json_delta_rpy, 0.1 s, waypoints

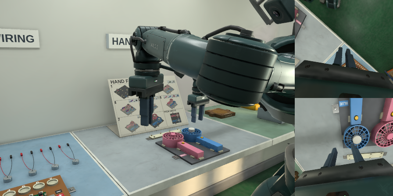R 372 -196 94, 2 0 -100, 38 93 0, 44. L 380 328 233, 1 0 -100, 0 100 0, 12. Base. Camera 120 847 417, 44 -88 -21, -89 -45 1

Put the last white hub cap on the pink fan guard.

{"right": {"position": {"x": -5.8, "y": -28.1, "z": 2.0}, "rotation": {"roll": -0.2, "pitch": -0.7, "yaw": -16.0}}, "left": {"position": {"x": 0.0, "y": -0.1, "z": -0.8}}, "base": {"forward": 0.7, "left": 0.3, "turn_left": 0.0}}
